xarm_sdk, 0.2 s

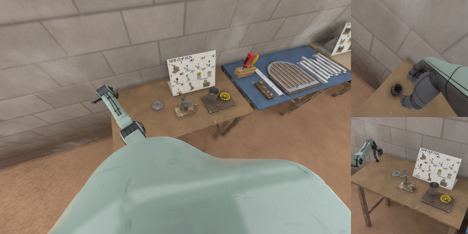R 804 224 70, 0 0 -100, 100 7 0, 52, tips 19 21 149, 30 92 150, 8 92 150, -13 48 80. Base. Camera 92 -24 832, 46 -18 -87, -36 -93 0
arm.set_servo_cartesian([804.4, 224.4, 70.2, 179.8, 0.2, 94.0])
arm.set_gripper_position(385)
arm.move_thumb(19.4, 20.5, 148.8)
arm.move_index(30.5, 91.7, 150.1)
arm.move_middle(8.4, 91.9, 149.8)
arm.move_ring(-13.4, 48.4, 79.9)
base.move(0.0, 0.0, 0.0)

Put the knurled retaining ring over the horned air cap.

arm.set_servo_cartesian([803.3, 232.4, 62.6, 179.9, 0.2, 94.0])
arm.set_gripper_position(386)
arm.move_thumb(19.4, 20.4, 148.8)
arm.move_index(31.2, 91.9, 150.1)
arm.move_middle(8.4, 91.3, 149.7)
arm.move_ring(-13.4, 48.5, 80.7)
